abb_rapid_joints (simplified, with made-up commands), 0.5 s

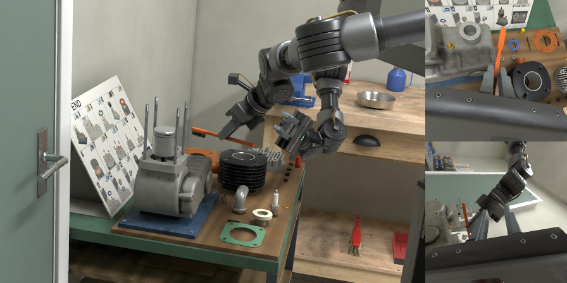R joints -11 43 -70 93 68 53 -59, 294 -237 1035, 69 53 48, -53 -8 85, 30. L joints 74 -17 -112 80 -35 -37 -62, 449 -250 1004, 38 -52 -77, -81 -58 0, 11. Torso joints 932. Base. Camera 1110 1360 1542, -35 -89 -31, -94 34 8
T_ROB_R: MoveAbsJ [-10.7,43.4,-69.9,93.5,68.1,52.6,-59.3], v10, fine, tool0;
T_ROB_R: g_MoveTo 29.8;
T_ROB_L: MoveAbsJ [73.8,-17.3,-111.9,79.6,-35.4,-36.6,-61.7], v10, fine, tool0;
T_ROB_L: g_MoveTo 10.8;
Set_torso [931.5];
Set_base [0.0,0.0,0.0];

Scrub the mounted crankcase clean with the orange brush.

T_ROB_L: MoveAbsJ [70.4,-15.9,-115.0,77.9,-31.3,-39.4,-62.1], v80, fine, tool0;
T_ROB_L: g_MoveTo 0.5;
